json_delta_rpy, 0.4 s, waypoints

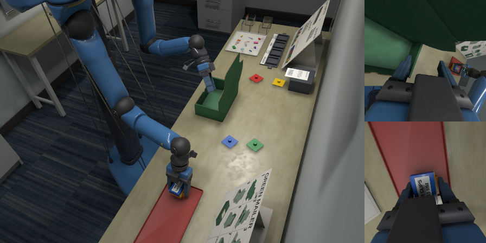R 508 -389 854, -1 -25 -97, -100 3 0, 64. L 457 88 993, 50 -42 -76, 20 -80 57, 70. Base. Camera 877 -897 1923, -36 58 -73, 89 44 -8

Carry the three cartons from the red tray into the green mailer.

{"right": {"position": {"x": 0.0, "y": 0.0, "z": 20.0}, "grip": 0.65}, "left": {"position": {"x": -0.2, "y": 0.2, "z": 0.2}}, "base": {"forward": 0.0, "left": 0.1, "turn_left": 0.0}}
